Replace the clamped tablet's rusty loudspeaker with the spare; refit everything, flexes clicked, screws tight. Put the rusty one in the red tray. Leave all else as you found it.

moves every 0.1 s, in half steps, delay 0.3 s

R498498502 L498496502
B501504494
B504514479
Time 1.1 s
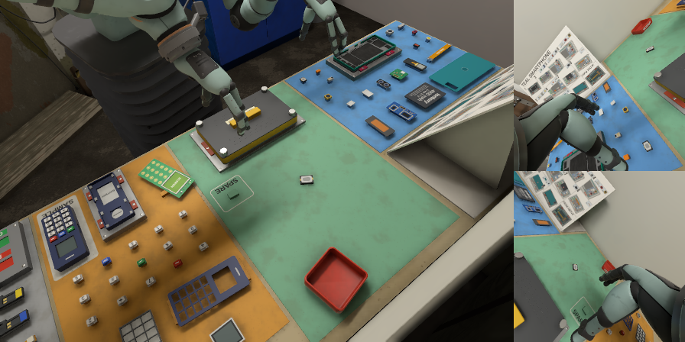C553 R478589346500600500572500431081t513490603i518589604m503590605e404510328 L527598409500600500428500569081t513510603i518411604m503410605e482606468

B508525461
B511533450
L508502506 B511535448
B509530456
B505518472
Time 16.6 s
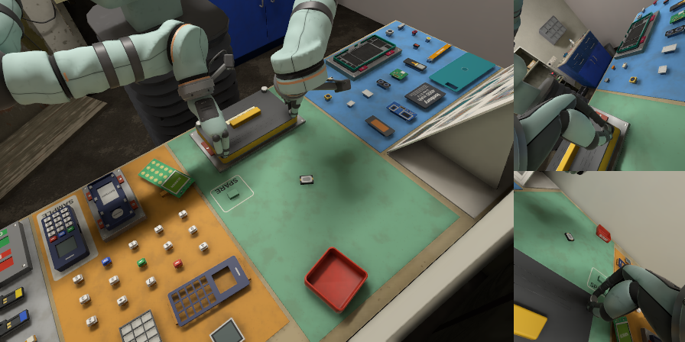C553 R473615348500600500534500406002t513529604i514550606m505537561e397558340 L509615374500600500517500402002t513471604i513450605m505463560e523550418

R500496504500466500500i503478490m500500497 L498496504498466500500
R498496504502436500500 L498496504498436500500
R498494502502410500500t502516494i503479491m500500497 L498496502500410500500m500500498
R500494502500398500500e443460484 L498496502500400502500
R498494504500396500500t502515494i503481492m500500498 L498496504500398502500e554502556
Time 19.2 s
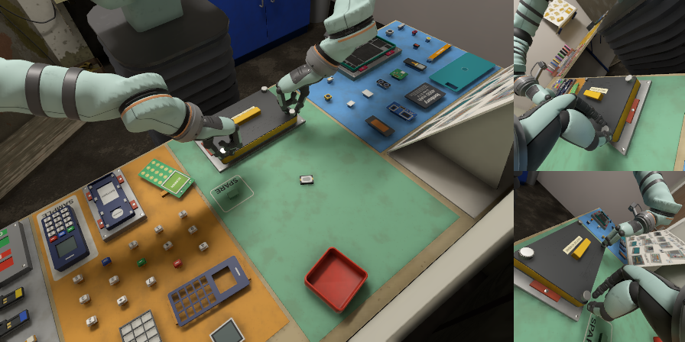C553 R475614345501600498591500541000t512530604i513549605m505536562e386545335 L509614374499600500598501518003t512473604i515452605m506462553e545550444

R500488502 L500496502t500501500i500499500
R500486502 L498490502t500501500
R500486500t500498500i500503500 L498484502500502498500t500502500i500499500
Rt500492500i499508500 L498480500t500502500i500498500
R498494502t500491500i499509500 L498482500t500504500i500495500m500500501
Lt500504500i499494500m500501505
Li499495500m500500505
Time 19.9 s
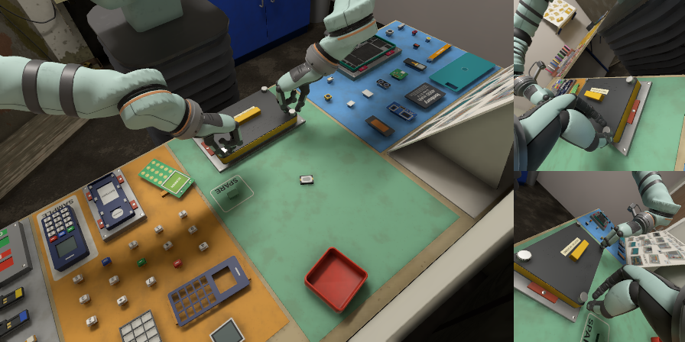C553 R475612345501600498591500541001t513529605i514549605m505536562e386543335 L509613374500600500599500517006t512475605i515450605m506462553e546549443

L500496504t501501500m500500505
Li499498500m500500505
hold
hold
Lm500500501
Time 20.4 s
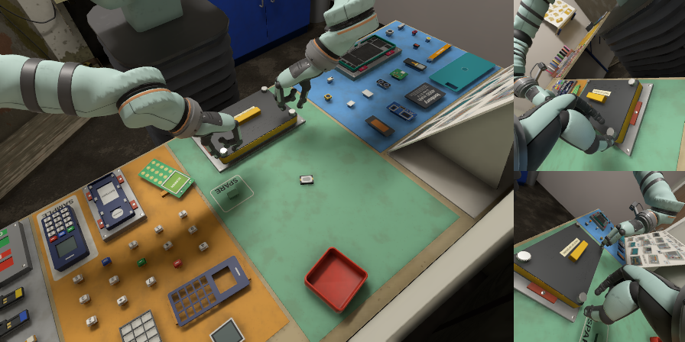C553 R475612345501600498591500541013t513521605i513557605m505536562e386543335 L509611374500600500599500517013t512479605i514443605m506463558e546548444

Lm500500501
L498498500
hold
hold
R492502512500506500500 L498504502500498500500
R487506521502510502500 L500512504
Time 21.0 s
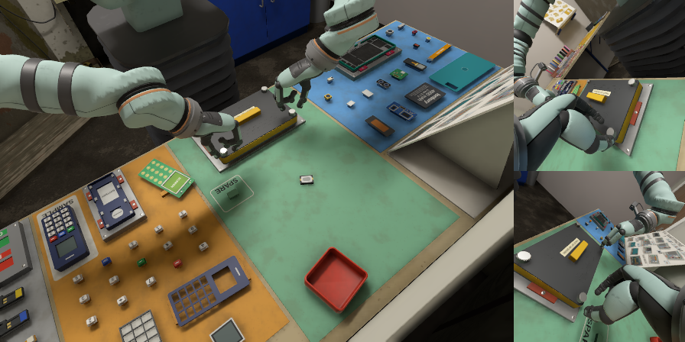C553 R475612345501600498591500541013t513521605i513557605m505536562e386543335 L509611373500600501599500517014t513479605i513442605m506463562e546548443

R487508519502508502500 L500512504498498498500
R492510512502506500500t500505500i500498500 L500510502t500497500i500502500
R496506506t500507500i500496500 L500504502500500500500t500495500i500507500
Ri500496500 Lt500495500i500509500
Rt500506500i500495500 L498498502t500495500i500505500
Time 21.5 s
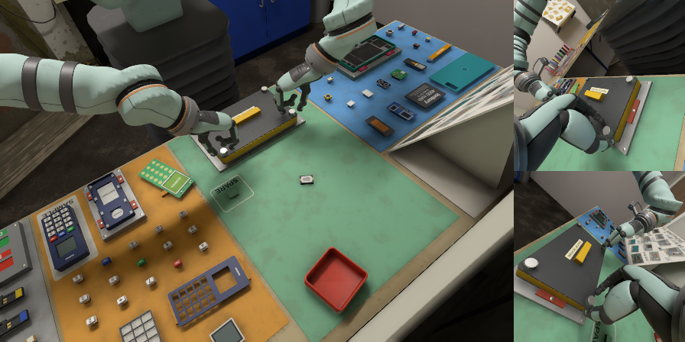C553 R473614348500600499594500535012t513522605i513557605m505536562e384543335 L509614374500600500598500518013t513478605i513443605m506463562e546550444

Ri501495500 Lt500495500i500504500
Rt500501500i501495500 Lt500499500i500502500
Rt500505498i500496499 Lt500492497i501509497m500500499
Rt501513495i501489496m500500498 Lt501485494i503516493m500500497
R500498502500496500500t502520492i503483493m500500497 L498498502500498500500t502480492i504520491
R500496502500484500500t502520492i503482492 L498496502500484500500m500500497
